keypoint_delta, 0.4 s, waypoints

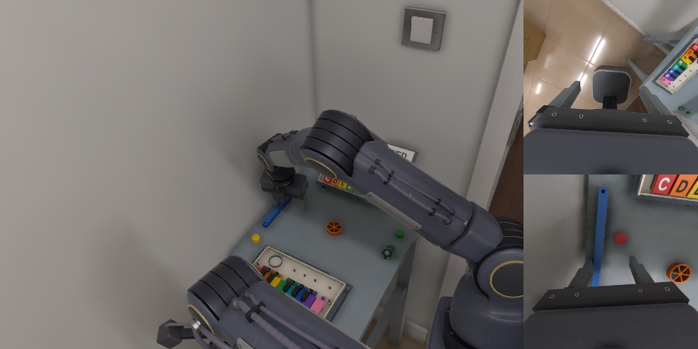R -30 874 823, 7 98 19, 92 1 -39, 67. L -86 637 260, 0 100 0, 14 0 99, 110. Base. Camera 901, -8 68 73, 99 12 0

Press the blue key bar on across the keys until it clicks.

R497472495501500500500500499 L500500500500500501500500501 B500500501
